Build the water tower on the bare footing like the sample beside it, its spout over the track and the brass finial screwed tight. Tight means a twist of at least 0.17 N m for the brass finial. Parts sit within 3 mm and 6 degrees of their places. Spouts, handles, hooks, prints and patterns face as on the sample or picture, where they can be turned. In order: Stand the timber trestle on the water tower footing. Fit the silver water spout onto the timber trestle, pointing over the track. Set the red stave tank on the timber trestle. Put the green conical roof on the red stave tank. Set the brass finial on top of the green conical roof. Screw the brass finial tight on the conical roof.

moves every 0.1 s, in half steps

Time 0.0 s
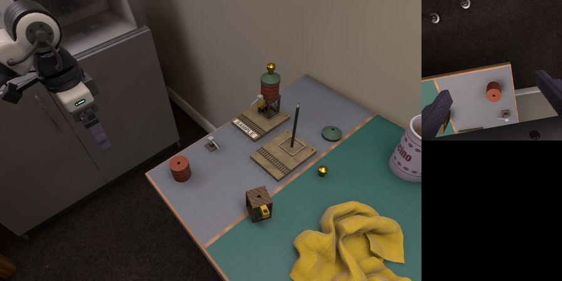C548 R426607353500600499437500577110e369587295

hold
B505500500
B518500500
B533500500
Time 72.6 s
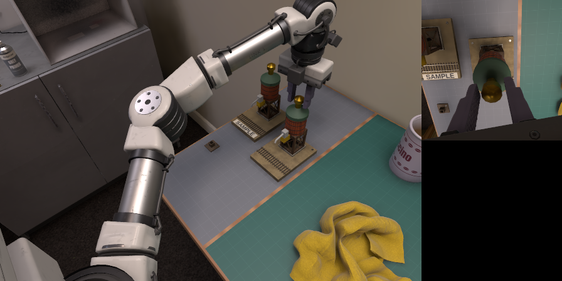C548 R542629388499600500579500439033e465594349

R500502500500392500500e499494499
R500500500500392500500
R500498500501390499500
R500500500500390500500e497492497
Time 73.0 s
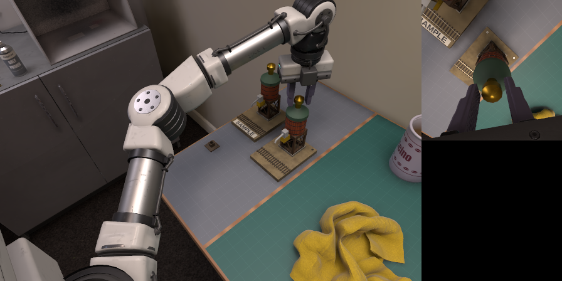C548 R542629388500600500599500516033e464594349

R500502500500392500500
R500500500500392500500e497490497
R500500500500392500500
R500498500500392500500e500490497
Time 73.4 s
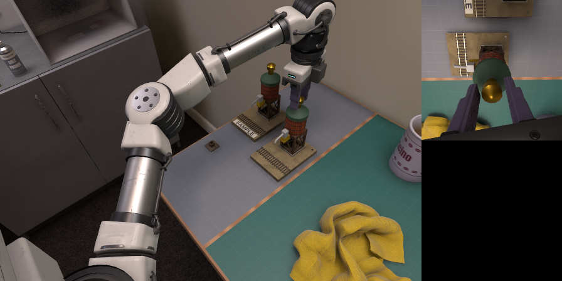C548 R542630388500600500565501576033e464592348

R500500500500402500500
R500500500500440500500
hold
hold
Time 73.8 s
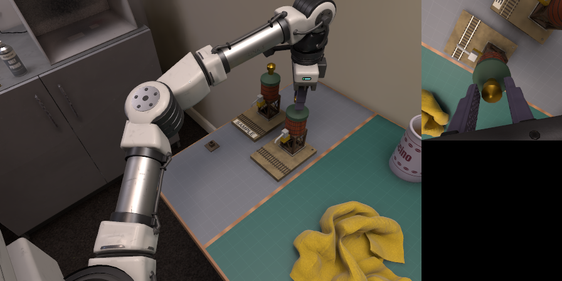C548 R542630388500600500513500599033e464591348

R500500500500500500486
hold
hold
hold
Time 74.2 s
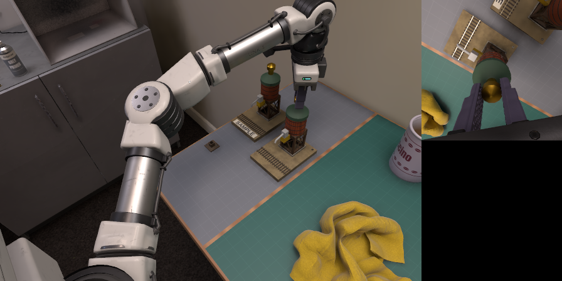C548 R542630388500600500513500599023e464591348

hold
hold
R500500500500510500494
R500500500500550500500e500500500
R500500500500588500500
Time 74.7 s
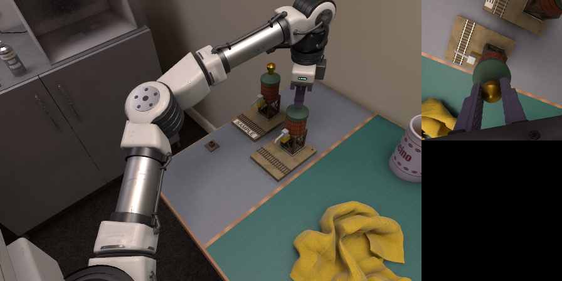C548 R542630388500600500529500596023e464591348

R500500500500606500500e501504501
R500500500500608500500
R500500500500608500500
R500500500500610500500e501504501
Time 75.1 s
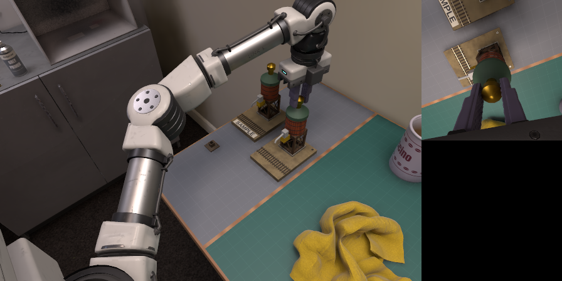C548 R542630388500600500589501546023e464593349

R500500500500610500500
R500500500500608500500
R500500500500608500500e501506501
R500500500500608500500
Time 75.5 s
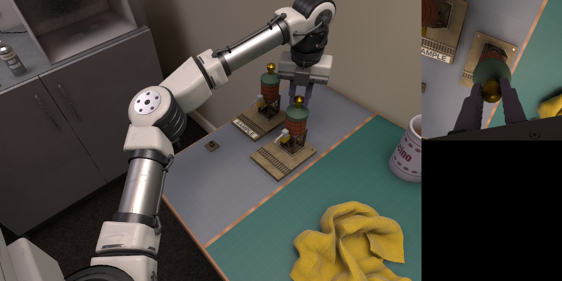C548 R542630388500600500591500458023e464594349

R500500500500610500500e501504501
R500500500500600500500
R500500500500560500500
hold
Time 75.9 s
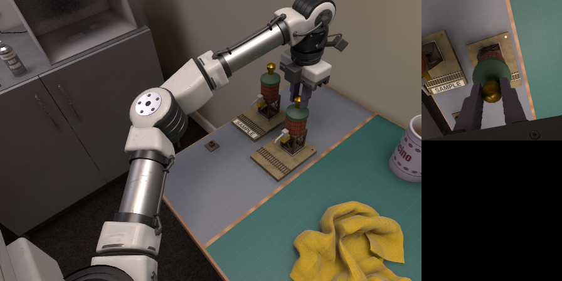C548 R542630388500600500553500415023e465596349

hold
R500500500500500500510
hold
hold
hold
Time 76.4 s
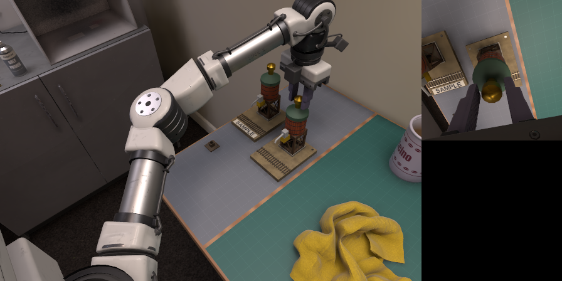C548 R542630388500600500553500415033e465596349

hold
R500500500500472500500
R500500500500428500500e497492497
R500500500500400500500
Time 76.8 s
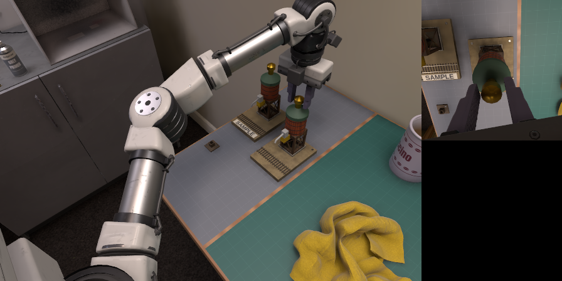C548 R542630388500600500579500439033e465595349

R500498500500392500500e499492499
R500500500500390500500
R500500500500390500500e497492497
R500502500500392500500
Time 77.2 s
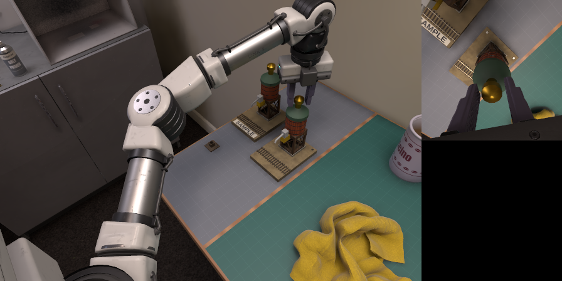C548 R542630388500600500599500516033e464594349

R500500500500392500500e497490497
R500500500500392500500
R500498500500392500500e497492497
R500500500500392500500
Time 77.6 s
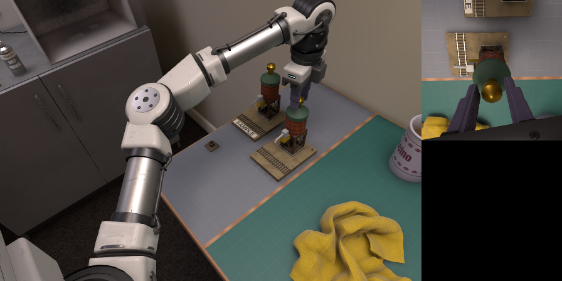C548 R542630388500600500565500576033e464592348

R500500500500392500500e500490497
R500500500500418500500
R500500500500462500500
hold
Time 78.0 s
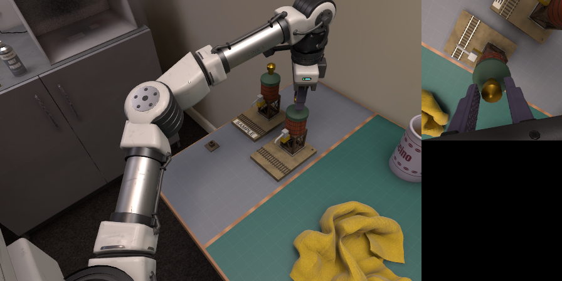C548 R542630388500600500513500599033e464591348

R500500500500500500486
hold
hold
hold
hold
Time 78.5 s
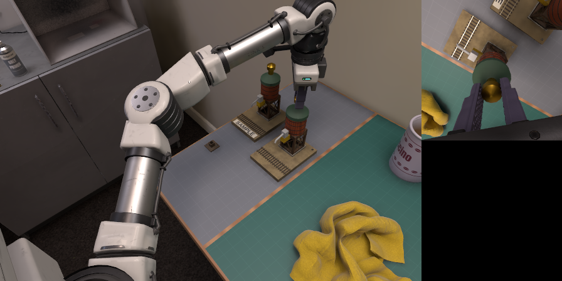C548 R542630388500600500513500599024e464591348

hold
hold
R500500500500528500494
R500500500500572500500e503504503
R500500500500600500500
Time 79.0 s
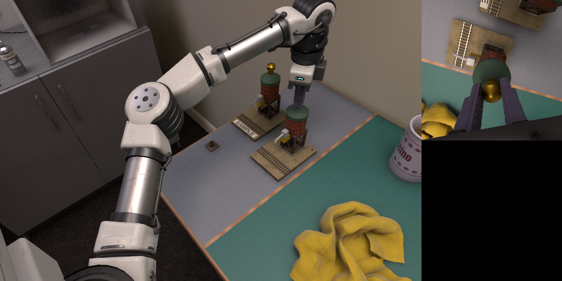C548 R542630388500600500537500593023e464591348

R500500500500608500500e503506503
R500500500500608500500
R500500500500608500500e501504501
R500500500500610500500
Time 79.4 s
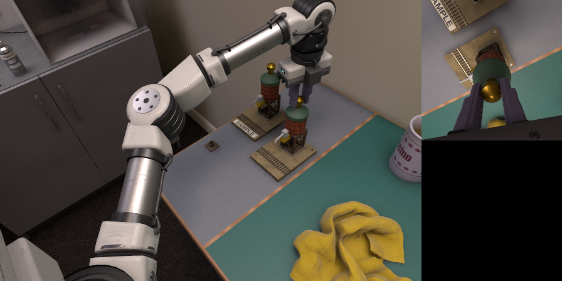C548 R542630388500600499596500528023e464593349

R500500500500610500500
R500500500500610500500e501504501
R500500500500612500500
R499500499500612500500e501504501
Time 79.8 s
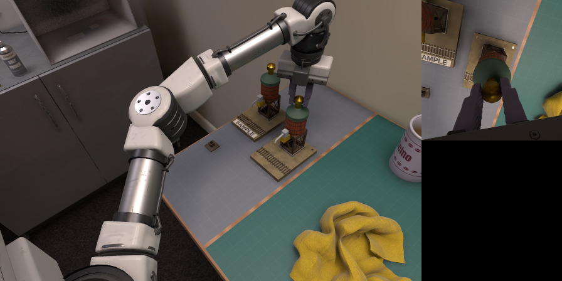C548 R542630388500600499591500459024e465594349

R499502499500612500500
R500502500500584500500
R500502500500540500500
hold
